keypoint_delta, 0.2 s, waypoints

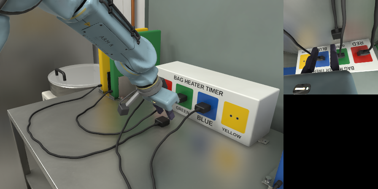R 57 303 600, 37 88 30, -64 0 77, 34. Camera 371, 0 39 92, 100 -1 0

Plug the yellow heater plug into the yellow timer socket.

R504508503511500486490500512
